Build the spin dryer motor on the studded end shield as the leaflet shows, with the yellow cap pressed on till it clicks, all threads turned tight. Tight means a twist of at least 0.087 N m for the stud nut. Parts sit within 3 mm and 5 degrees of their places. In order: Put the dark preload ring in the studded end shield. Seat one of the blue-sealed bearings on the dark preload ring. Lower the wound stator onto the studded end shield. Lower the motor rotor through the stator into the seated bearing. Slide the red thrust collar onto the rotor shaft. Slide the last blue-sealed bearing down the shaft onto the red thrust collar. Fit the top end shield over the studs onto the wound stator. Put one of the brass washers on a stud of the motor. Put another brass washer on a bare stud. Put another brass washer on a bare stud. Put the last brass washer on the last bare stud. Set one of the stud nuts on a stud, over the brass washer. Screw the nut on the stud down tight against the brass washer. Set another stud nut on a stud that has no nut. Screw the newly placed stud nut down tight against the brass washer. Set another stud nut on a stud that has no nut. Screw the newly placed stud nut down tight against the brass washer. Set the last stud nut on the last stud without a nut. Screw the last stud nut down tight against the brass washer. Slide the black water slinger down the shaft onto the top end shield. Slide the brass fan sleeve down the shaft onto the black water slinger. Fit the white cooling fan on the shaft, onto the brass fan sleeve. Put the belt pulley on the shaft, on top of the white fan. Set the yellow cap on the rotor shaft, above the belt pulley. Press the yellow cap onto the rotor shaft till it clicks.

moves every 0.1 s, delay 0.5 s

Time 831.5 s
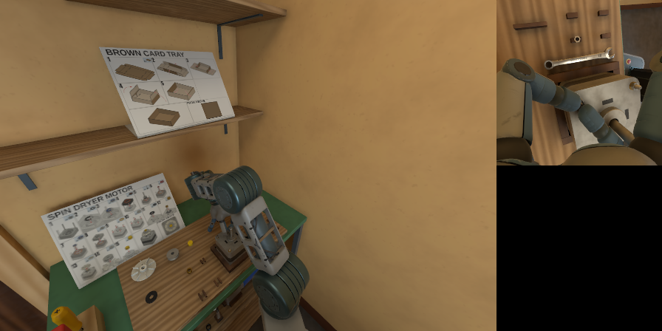C530 R483657386540591493483500402003t500489628i624500638m500511627r376500638e492568339

R500500500500544500500i493500506r507500506
R500500500500544500500t500506495i493500505r507500505
R500500500500543501500i493500505r507500505
R500500500500544501500i493500505r507500505e516496507
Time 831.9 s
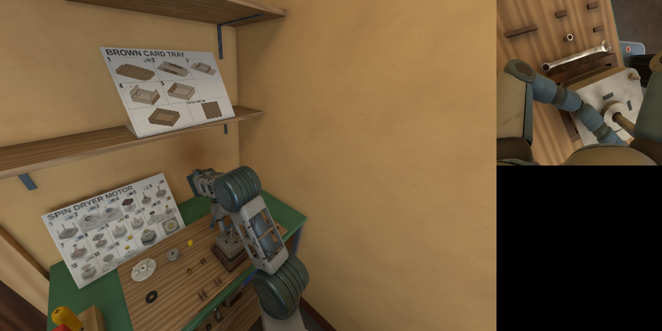C530 R483657386538591485462500408002t500489628i623500639m500511628r377500639e491569342

R500500500500546501500i493500505r507500505e518500508
R500500500500547501500i493500505r507500505
R500500500500552502500
R500500500500557502500i497500502r502500501
